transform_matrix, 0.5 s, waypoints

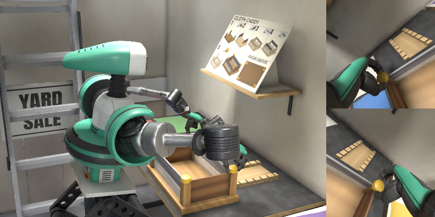R 452 -165 947, 0 0 -100, 100 -1 0, 29, tips 15 25 124, 24 69 125, 6 68 125, -10 42 56, -22 42 51. L 456 156 946, 0 1 -100, -100 1 0, 29, tips 15 -25 124, 24 -68 125, 7 -69 125, -10 -43 56, -22 -42 51. Base. Camera -332 -1276 1660, 38 86 -34, 92 -40 2
right matrix: 0.012 1.000 -0.003 0.452 1.000 -0.012 -0.003 -0.165 -0.003 -0.003 -1.000 0.947; gripper: 0.029; thumb: 0.015 0.025 0.124; index: 0.024 0.069 0.125; middle: 0.006 0.068 0.125; ring: -0.010 0.042 0.056; little: -0.022 0.042 0.051
left matrix: -0.011 -1.000 -0.002 0.456 -1.000 0.011 0.007 0.156 -0.007 0.002 -1.000 0.946; gripper: 0.029; thumb: 0.015 -0.025 0.124; index: 0.024 -0.068 0.125; middle: 0.007 -0.069 0.125; ring: -0.010 -0.043 0.056; little: -0.022 -0.042 0.051
base: 0.000 0.000 0.000

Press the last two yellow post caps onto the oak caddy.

right matrix: 0.012 1.000 -0.004 0.453 1.000 -0.012 -0.004 -0.165 -0.004 -0.004 -1.000 0.946; gripper: 0.014; thumb: 0.019 0.062 0.108; index: 0.022 0.048 0.118; middle: 0.006 0.051 0.118; ring: -0.011 0.043 0.056
left matrix: -0.011 -1.000 -0.007 0.455 -1.000 0.011 0.008 0.157 -0.008 0.007 -1.000 0.935; gripper: 0.013; thumb: 0.018 -0.062 0.108; index: 0.021 -0.048 0.118; middle: 0.006 -0.050 0.117; little: -0.021 -0.041 0.052
